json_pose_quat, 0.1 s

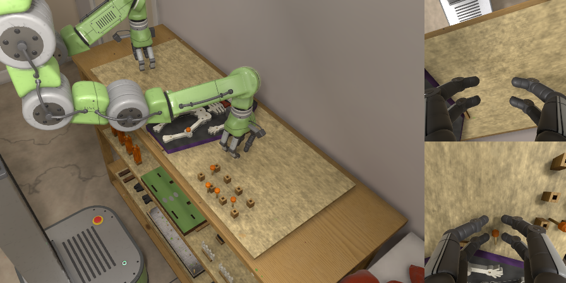R 529 -333 39, 0 0 -100, -99 -12 0, 21, tips 18 -19 146, 18 18 147, -18 19 146, -18 -19 147. L 479 138 102, 0 0 -100, 29 96 1, 50, tips 19 33 132, 18 -33 132, -18 -33 132, -18 33 132. Base. Camera -20 -911 893, 42 55 -72, 80 -60 2
{"right": {"position": [0.529, -0.333, 0.039], "rotation": [0.000, 0.748, -0.664, -0.001], "gripper": 0.021, "thumb": [0.018, -0.019, 0.146], "index": [0.018, 0.018, 0.147], "middle": [-0.018, 0.019, 0.146], "ring": [-0.018, -0.019, 0.147]}, "left": {"position": [0.479, 0.138, 0.102], "rotation": [0.002, 0.145, 0.989, 0.002], "gripper": 0.050, "thumb": [0.019, 0.033, 0.132], "index": [0.018, -0.033, 0.132], "middle": [-0.018, -0.033, 0.132], "ring": [-0.018, 0.033, 0.132]}, "base": [0.000, 0.000, 0.000]}

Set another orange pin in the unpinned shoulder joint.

{"right": {"position": [0.528, -0.333, 0.028], "gripper": 0.020, "thumb": [0.018, -0.018, 0.146], "middle": [-0.018, 0.018, 0.146], "ring": [-0.018, -0.017, 0.147]}, "left": {"thumb": [0.019, 0.033, 0.133]}}
